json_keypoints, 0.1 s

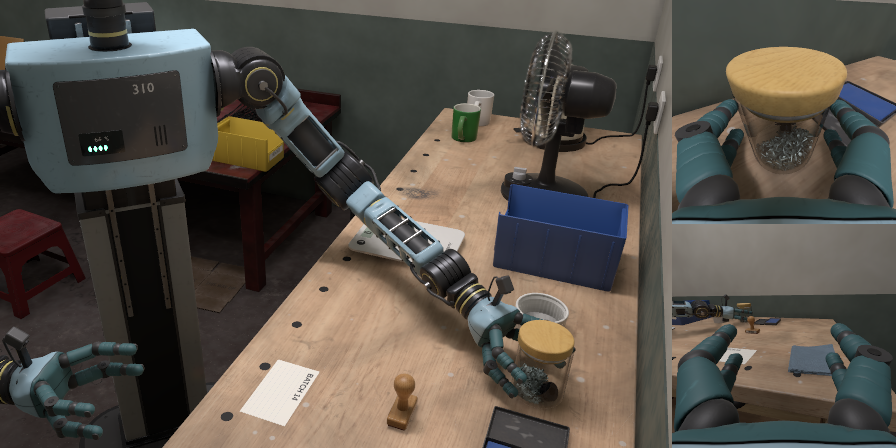R 490 -94 916, 55 83 11, 84 -55 -1, 98, tips 19 -57 131, 19 57 131, -19 58 131, -19 -58 131. L 605 519 846, 94 22 -26, 23 -97 0, 95, tips 19 56 131, 19 -56 131, -19 -56 131, -19 56 131. Camera 1196 -66 1527, -81 33 -49, 38 93 1
{"right": {"points": [424.2, -193.2, 903.5, 440.7, -61.2, 916.7, 539.0, -125.8, 915.7], "thumb": [18.6, -57.0, 131.1], "index": [18.6, 56.9, 131.3], "middle": [-18.6, 57.7, 131.3], "ring": [-18.6, -57.7, 131.1]}, "left": {"points": [492.7, 492.7, 877.2, 618.7, 463.0, 845.8, 592.2, 575.3, 845.5], "thumb": [19.0, 56.0, 131.3], "index": [18.6, -55.7, 131.2], "middle": [-18.6, -55.9, 131.2], "ring": [-18.6, 55.6, 131.2]}}

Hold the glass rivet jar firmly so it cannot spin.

{"right": {"points": [424.4, -193.2, 903.4, 440.8, -61.2, 916.6, 539.2, -125.9, 915.6], "thumb": [18.2, -57.0, 131.0], "index": [18.6, 57.4, 131.4], "middle": [-18.6, 57.4, 131.4], "ring": [-18.6, -57.4, 131.2]}, "left": {"points": [492.7, 492.7, 877.4, 618.8, 462.7, 846.1, 592.2, 575.6, 845.6], "thumb": [19.0, 56.2, 131.2], "index": [18.6, -56.1, 131.1], "middle": [-18.6, -55.7, 131.0], "ring": [-18.6, 56.0, 131.1]}}
